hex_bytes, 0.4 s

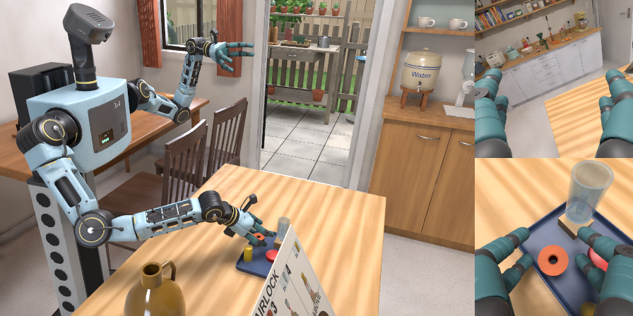R 94 689 908, 68 64 35, 46 0 -89, 52, tips 19 -34 131, 19 34 131, -19 34 131, -19 -34 131. L 19 239 1367, 80 7 -60, -59 32 -75, 112, tips 19 66 131, 19 -66 131, -19 -66 131, -19 66 131. Base. Camera 1517, 1 43 90, 100 -3 0

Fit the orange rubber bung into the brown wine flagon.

800800800800800800B2080089C8038007678018007678018008A6800800800800800800800000800800800800800800800800800800800800800800800
